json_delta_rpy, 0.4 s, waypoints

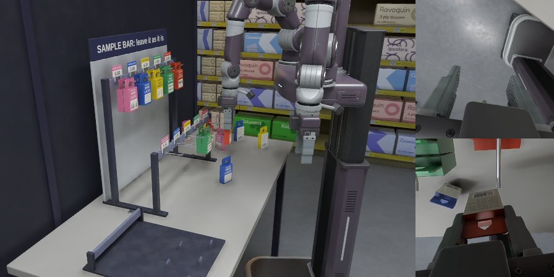R 328 -34 1009, 0 1 -100, -21 -98 -1, 52. L 136 419 1070, 0 0 -100, 0 -100 0, 66. Base. Camera 403 1412 1480, 1 -94 -35, -100 -1 1

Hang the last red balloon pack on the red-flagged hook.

{"right": {"position": {"x": 3.4, "y": -20.0, "z": -10.8}, "rotation": {"roll": -0.4, "pitch": 0.0, "yaw": -8.0}, "grip": 0.52}, "left": {"position": {"x": 0.1, "y": 0.5, "z": -0.3}, "rotation": {"roll": 0.2, "pitch": 0.2, "yaw": -0.1}}, "base": {"forward": 0.7, "left": -0.3, "turn_left": 0.0}}
